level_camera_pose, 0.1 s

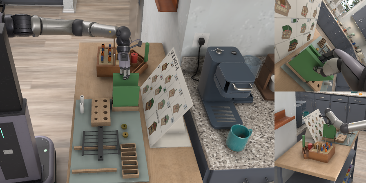R -1 897 1160, 0 100 0, 10 0 -100, 7, tips 13 30 104, 20 50 105, 5 50 105, -8 34 49. Base. Camera 1897, 4 65 76, 100 -6 0
R500724540500600500510500400007t500500500i500500500m500500500r500500500 B500500500

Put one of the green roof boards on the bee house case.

R500723540500600500512500401000t501513496i499493498m500494497r500501498
